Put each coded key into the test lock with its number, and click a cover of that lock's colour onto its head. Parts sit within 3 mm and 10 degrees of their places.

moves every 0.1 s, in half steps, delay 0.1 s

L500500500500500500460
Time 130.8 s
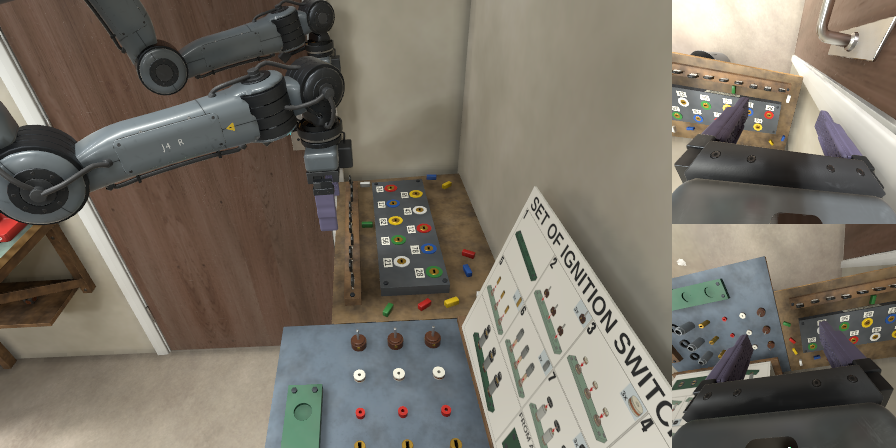C536 R488603402500600500502500600094e408552359 L485602517500600500503500600094e404556477

R481502490 L491510489500500500460
R451508472 L477526472500500500460
R426514456 L462542453500494500500
R415514449 L457546444500486500460
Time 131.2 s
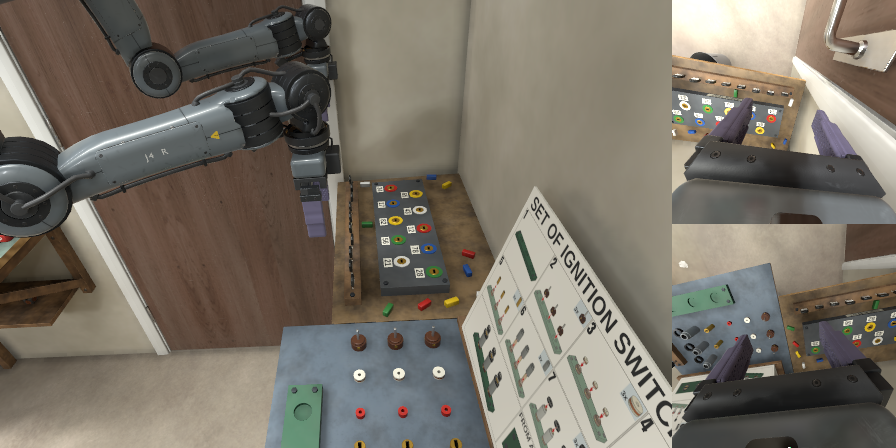C536 R481604398500600500502500600094e403554356 L481605512500600500502500600077e401556475

R411514448 L457540446500474500460
R409516448 L462528451500458500466
R409516448 L468514459500450500500
R411516448 L477506468500450500500
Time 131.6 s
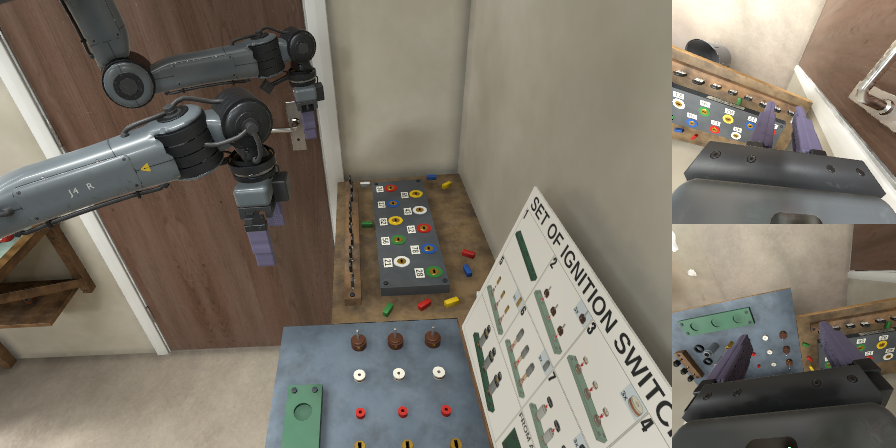C536 R461607386500600500502500600094e383558346 L472613501500600500477500597021e388558470

R411516448 L480502474500450500500
R411514448 L480500476500450500500
R409514448 L480500474500450500500
R409516448 L482500474500450500500
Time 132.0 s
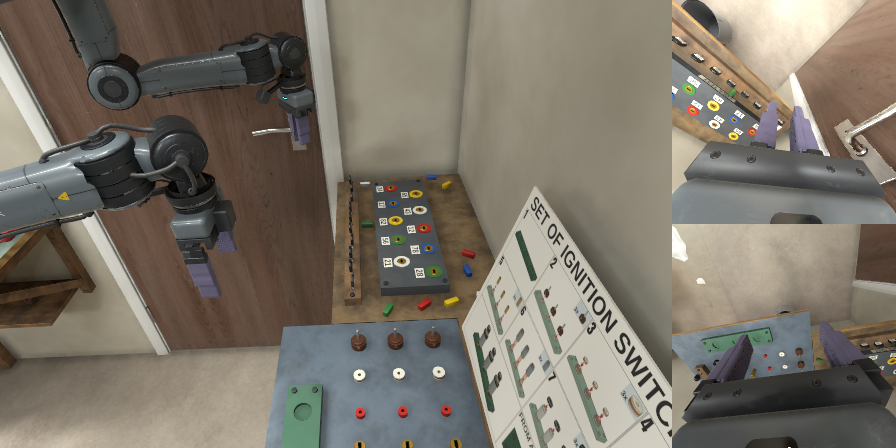C536 R438611373500600500502500600094e357554333 L467613494500600500437500578021e381558469

R409516446 L480500474498450500500
R411514448 L480500476498450500500
R411514448 L480500474500450500500
R409514448 L480500476500450500500
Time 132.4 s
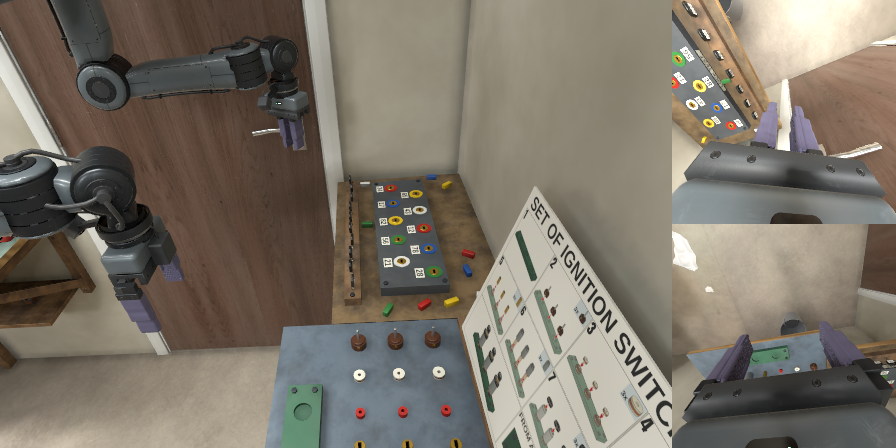C536 R421614362500600500502500600094e341547326 L463613489500600500415500552021e377558470

R407516448 L480500476500450500500
R409516448 L482500474500450500500
R422512453 L484500477500456500500
R436510461e452446502 L486500483500466502500
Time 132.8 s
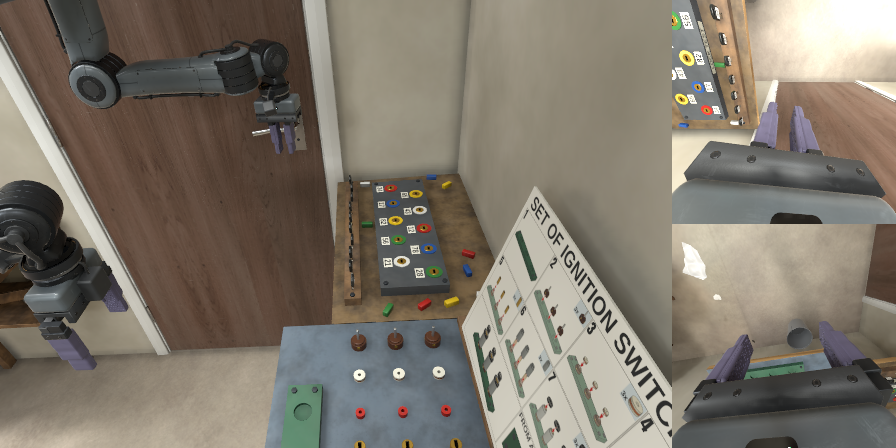C536 R400617351500600500502500600094e322531324 L459613483501600500401501516021e373557472

R462506475e473466494 L493500491500480502500
R485502489e492488497 L498500496500492500500
Re500498498
hold
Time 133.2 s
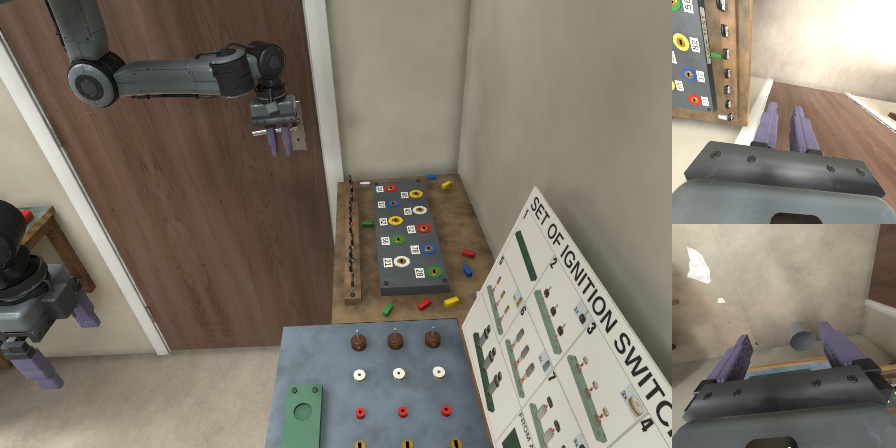C536 R393618346500600500502500600094e315523325 L457613481500600500400500502021e371557474

hold
B503500500
B512500500
B523499501
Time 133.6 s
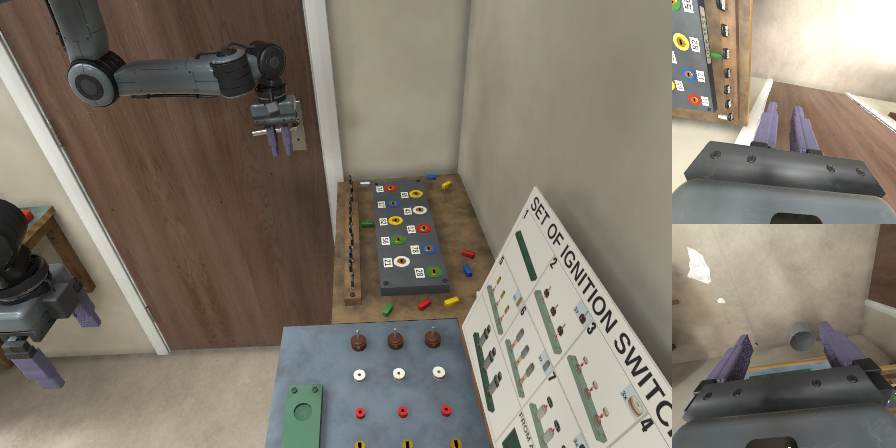C536 R394618346500600500502500600094e315523324 L458613481500600500400500503021e372557474

B534499501
B544499501
B552499501
B558498501
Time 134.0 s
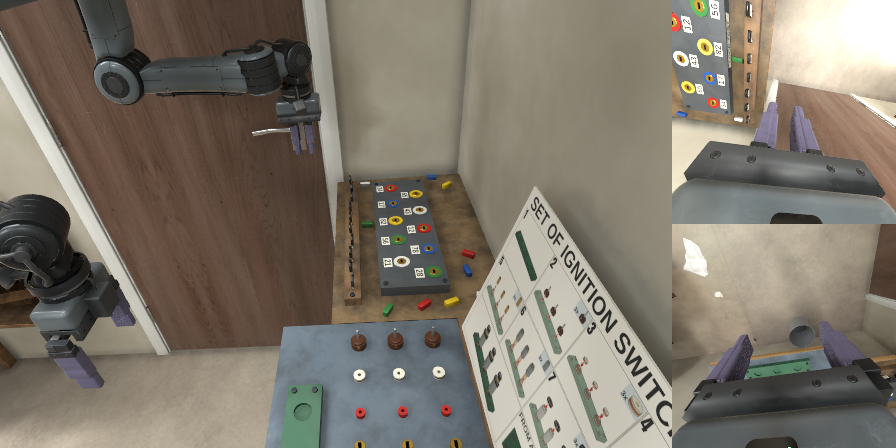C536 R411618346500600500502500600094e330523323 L474613481500600500400500503021e386557473

B562498501
B564498501
B563499501
B561499501
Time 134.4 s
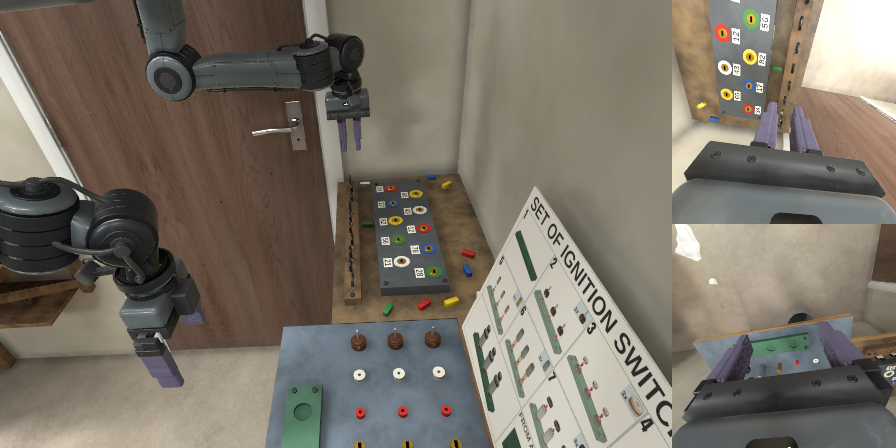C536 R439618344500600500502500600094e357523322 L502613479500600500400500502021e413557471

B557498501
B551498501
B543499501
B534500501
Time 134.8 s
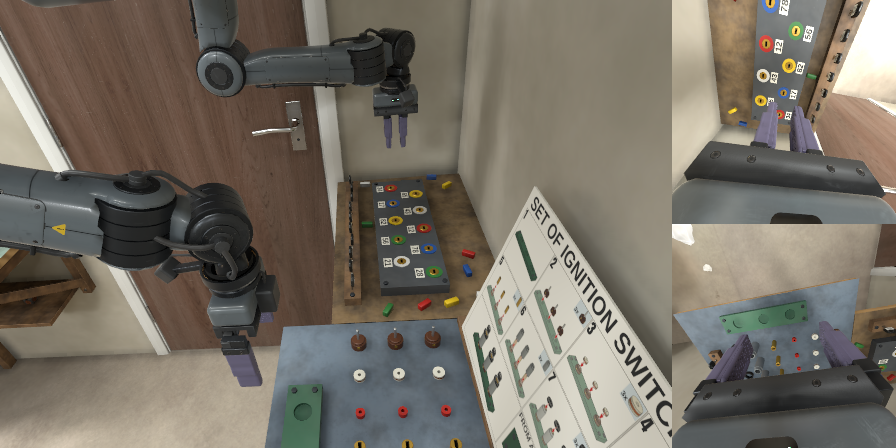C536 R464618343500600500501500600094e384523320 L527613478500600500400500502021e439557470

B523500501
B512499500
hold
hold
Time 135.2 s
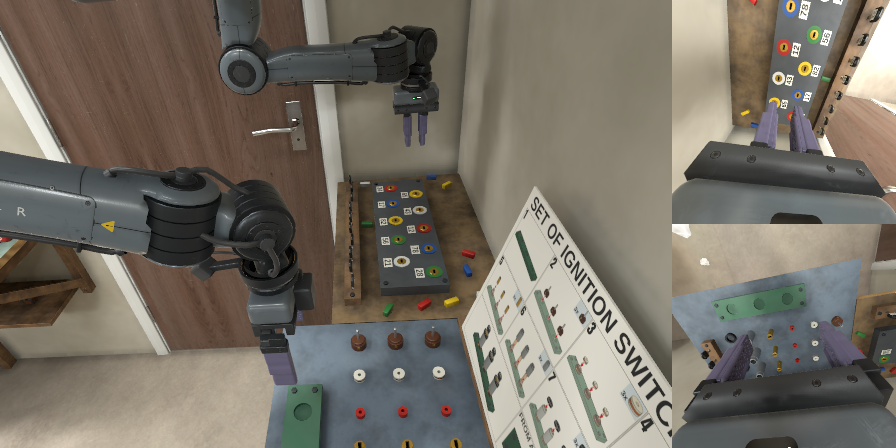C536 R473618343500600500501500600094e395523320 L536613478500600500400500502021e450557470

hold
hold
hold
L498502500
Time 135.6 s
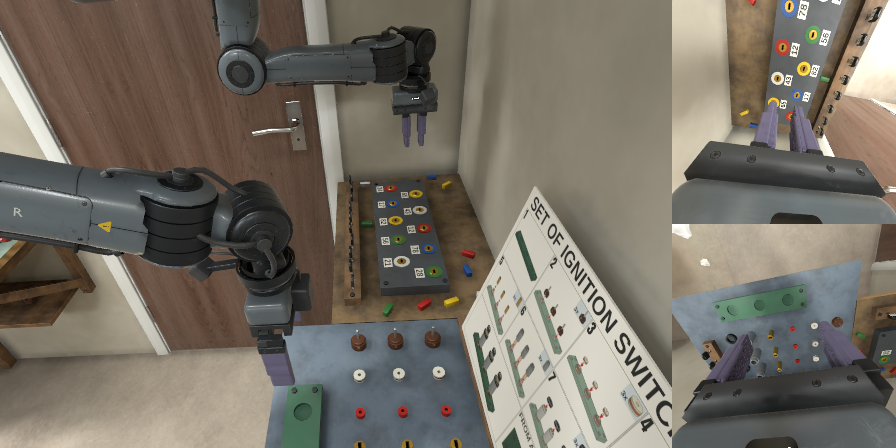C536 R473618343500600500501500600094e395523320 L535613478500600500400500502021e449557470

L494508497502500502500
L487520489506500501500e482496504
L476534480508500501500e470494499
L467546469508500501500e462492499
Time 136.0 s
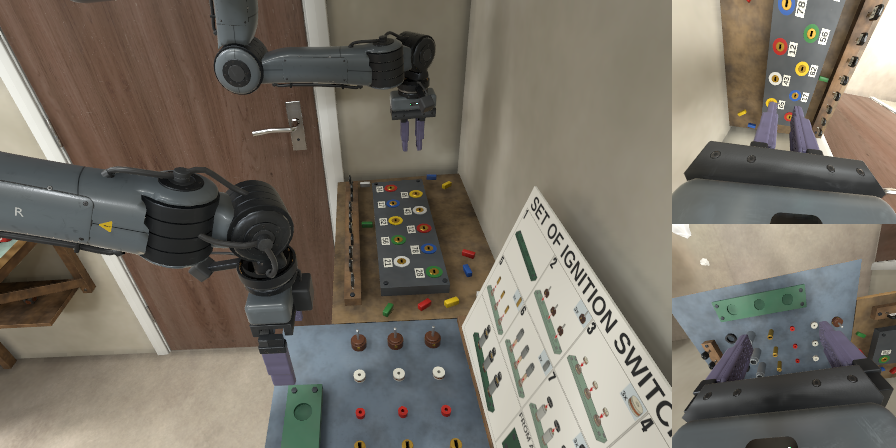C536 R473618343500600500501500600094e395523320 L533616476499600503400499502021e448557470

L460552455508502499500e454490502
L453554442e450486502
L446554430498500498500e450484498
L441550425492500497500e451484496
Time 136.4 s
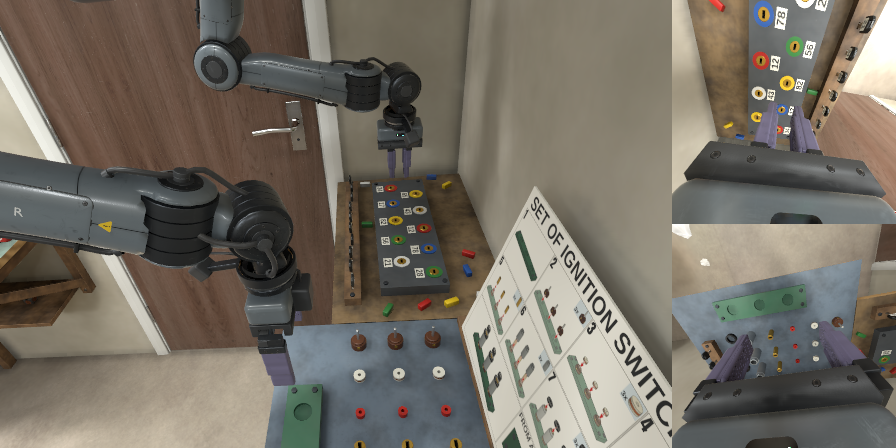C536 R473618343500600500501500600094e395523320 L522630463499600507400499502021e436553471

L443540427490500497500e457486496
L451528440490500499500e468488497
L468518461492500501500e480492496
L484508481
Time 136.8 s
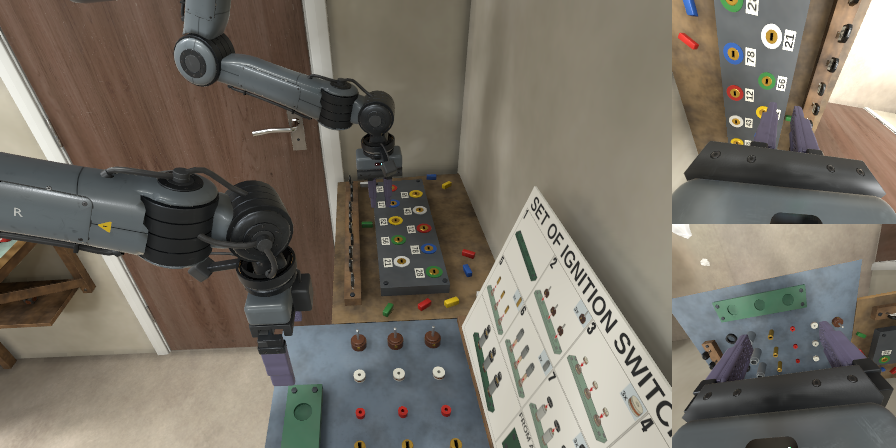C536 R473618343500600500501500600094e395523320 L512636451500600501400500503021e430551471

hold
hold
hold
hold
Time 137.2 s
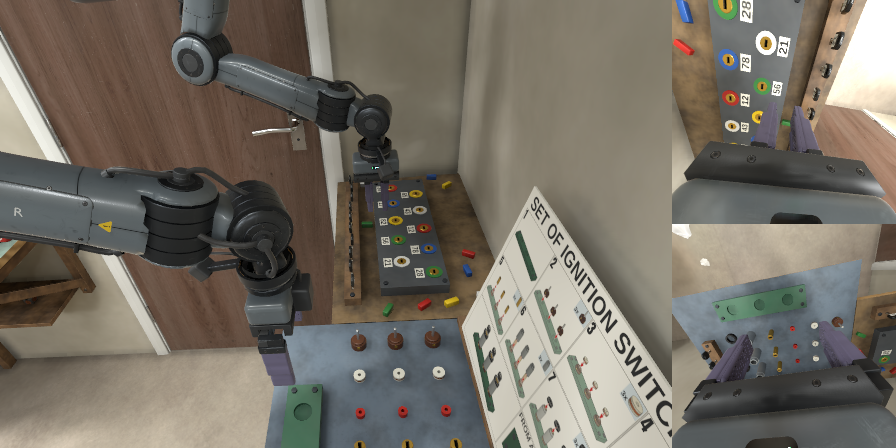C536 R473618343500600500501500600094e395523320 L511637449500600500400500502021e429551471

L482488498
L459480496
L437494495500498498500
L429516492
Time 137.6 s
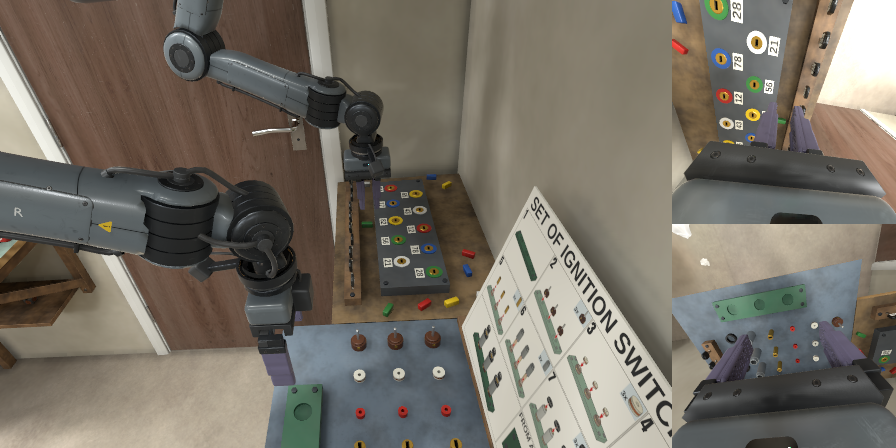C536 R473618343500600500501500600094e395523320 L505634449500600500400500502021e425549473

L445544493
L470566497
L488562497498500500500e511508485
L496544498
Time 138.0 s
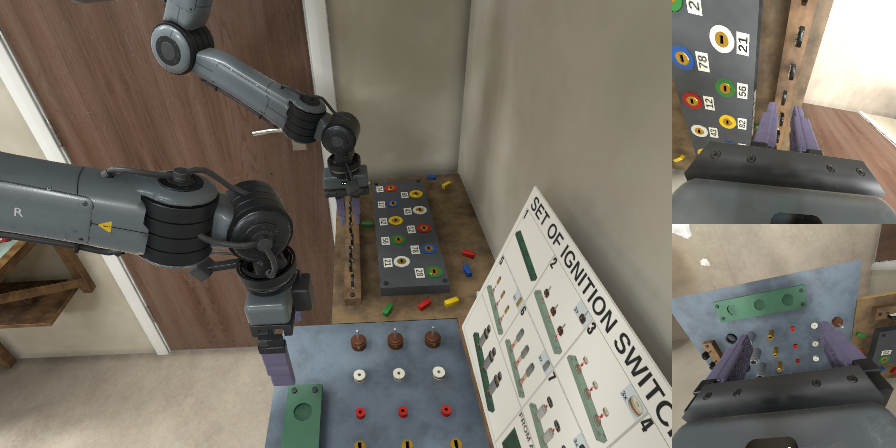C536 R473618343500600500501500600094e395523320 L494645447500600500400500502021e419546474

L500522502
L502506500
hold
L500500500
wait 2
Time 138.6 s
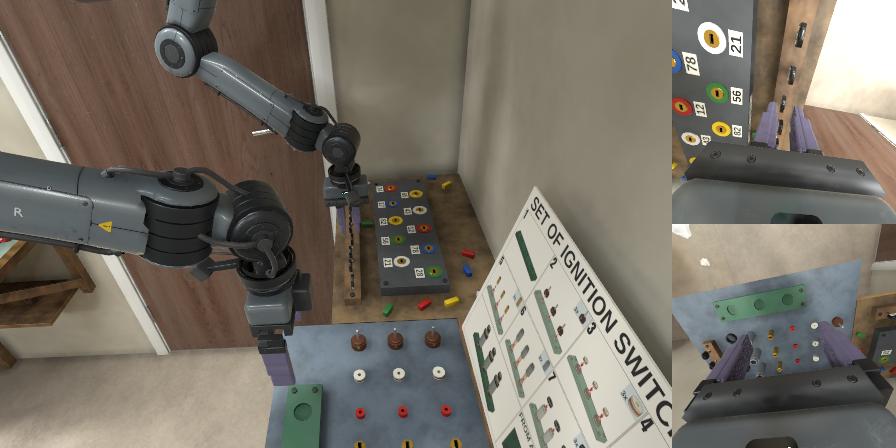C536 R473618343500600500501500600094e395523320 L494650448500600499400500502021e421547473

L500518500
L500534500
L502536500
L500530500
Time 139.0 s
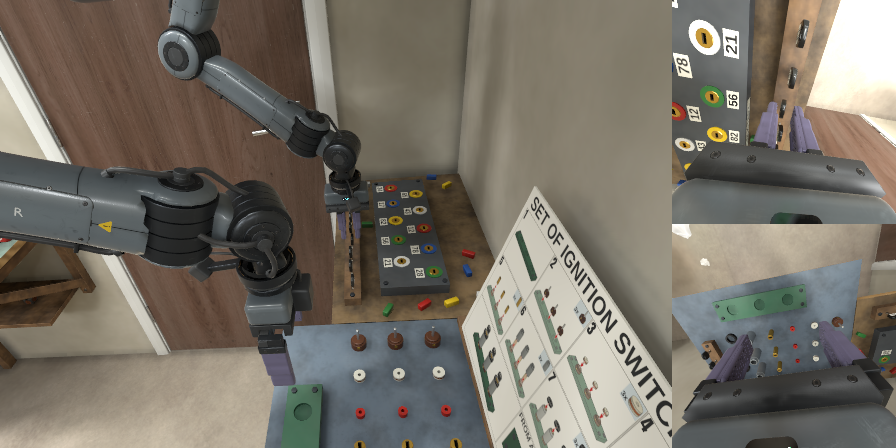C536 R473618343500600500501500600094e395523320 L494655447500600499400500502021e423548472

L500518500
hold
hold
L500500500500500500479
hold
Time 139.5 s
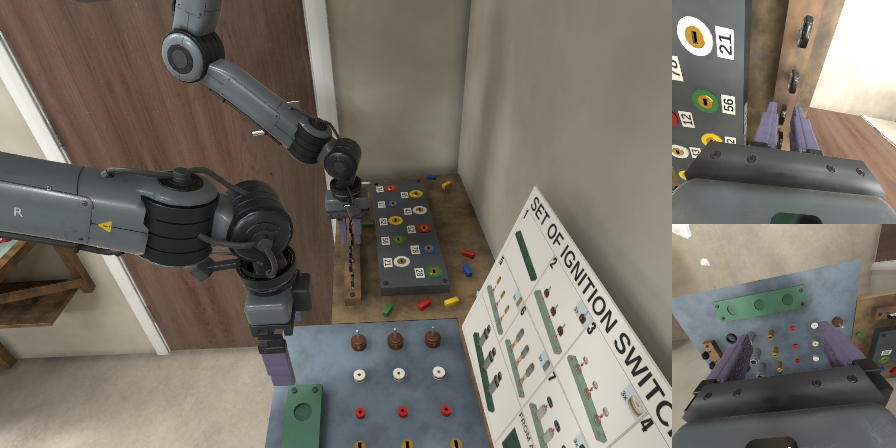C536 R473618343500600500501500600094e395523320 L494658447500600499400500502021e425549470

hold
hold
hold
hold
hold
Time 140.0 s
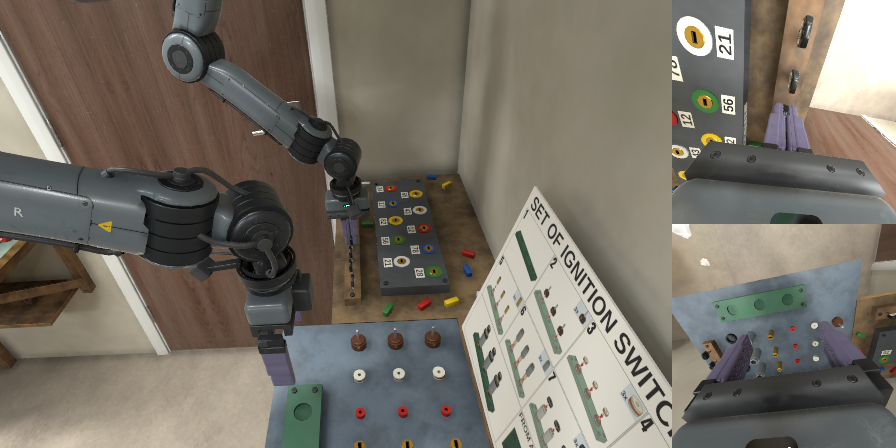C536 R473618343500600500501500600094e395523320 L494658447500600499400500502006e425549470

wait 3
L500464502
L502428504
L510424523
L522436546
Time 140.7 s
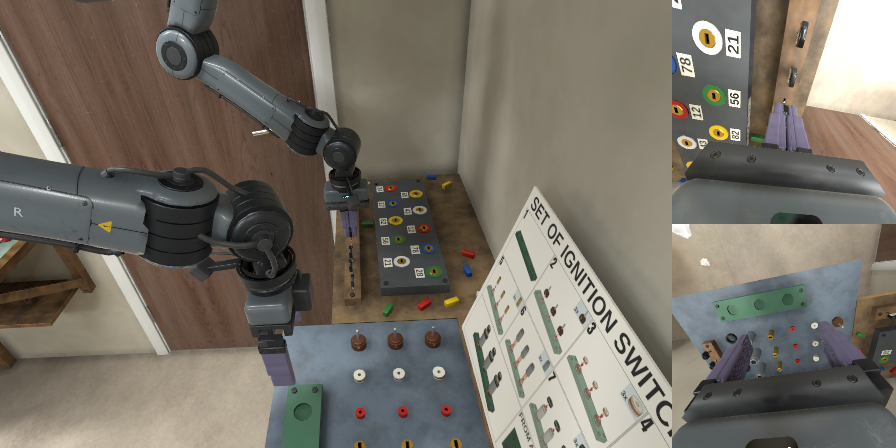C536 R473618343500600500501500600094e395523320 L495650448500600499400500502006e421547472

L537462573
L546488590e518514472
L549500596e534522471
L547500600e544524470
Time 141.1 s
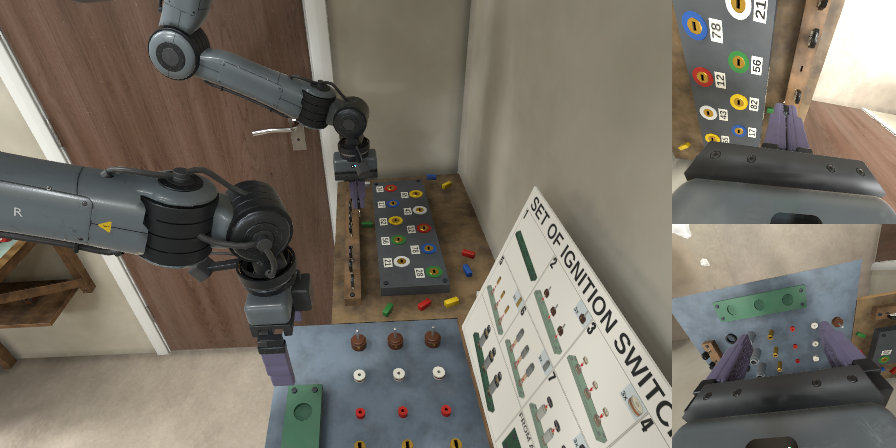C536 R473618343500600500501500600094e395523320 L502641462500600499400500502006e420547468

L545500596e554526475
L547500598502500500500e561526489
L549500598e568526502
L549500596e572522516
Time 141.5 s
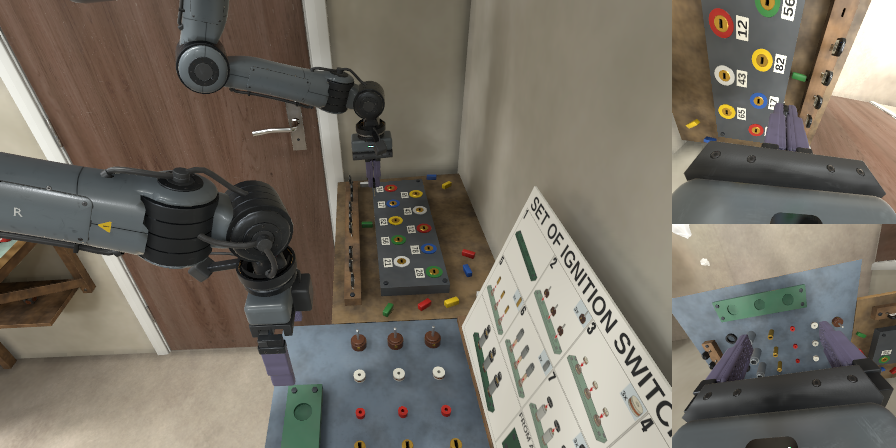C536 R473618343500600500501500600094e395523320 L512641485500600499400500502006e432553463

L546508594e573518532
L540520585e566512542
L525536554e544506542
L510546519e521500534
